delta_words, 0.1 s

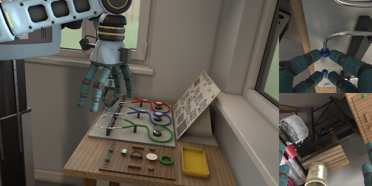R -59 188 521, 0 100 0, 55 0 84, 112, tips 19 -66 131, 19 66 131, -19 66 131, -19 -66 131. L -126 468 1192, -4 88 -47, 100 0 -9, 10, tips 18 12 131, 19 -14 131, -19 -11 130, -19 12 130. Base. Camera 522, 3 31 95, 100 -9 0

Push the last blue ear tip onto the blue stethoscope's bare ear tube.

R right 0 tipaway 0 L up 1 close 2t500499499i500502499m500500500r500500500 B500500500
